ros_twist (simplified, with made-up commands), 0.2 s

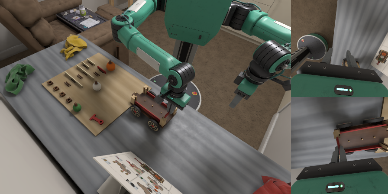R 679 41 121, 0 1 -100, -36 -93 0, 4. L 620 266 229, 1 -2 -100, 93 -37 1, 46. Camera 1125 46 724, -61 -17 -78, -34 94 6

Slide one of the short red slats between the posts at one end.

right_twist: {linear: {x: 0.001, y: 0.001, z: -0.010}, angular: {x: 0.00, y: 0.00, z: 0.00}}
right_gripper: {position: 0.000}
left_twist: {linear: {x: 0.000, y: 0.000, z: 0.000}, angular: {x: 0.00, y: 0.00, z: 0.00}}
left_gripper: {position: 0.046}
